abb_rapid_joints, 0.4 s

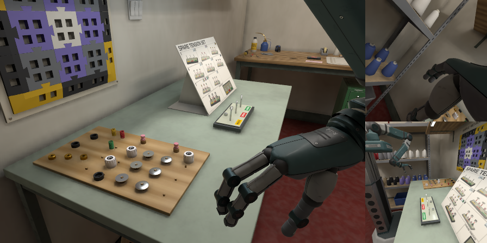R joints -31 89 140 -111 3, 300 166 147, 36 25 -90, 79 43 43, 78, tips 15 0 124, 24 90 125, 6 95 125. Torso joints 895. Base. Camera 316 395 375, 32 -85 -42, -93 -36 0
MoveAbsJ [-31.2,88.9,139.6,-111.3,2.7], vmax, fine, tool0;
g_MoveTo 78.0;
Set_thumb [15.3,-0.5,124.4];
Set_index [23.7,90.5,125.5];
Set_middle [6.2,94.5,125.3];
Set_torso [894.7];
Set_base [0.0,0.0,0.0];

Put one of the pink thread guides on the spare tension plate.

MoveAbsJ [-15.7,74.0,144.1,-96.1,2.0], vmax, fine, tool0;
g_MoveTo 42.4;
Set_thumb [15.2,18.1,124.5];
Set_index [23.7,71.1,125.6];
Set_middle [6.1,74.5,125.4];
Set_base [0.2,0.0,0.0];
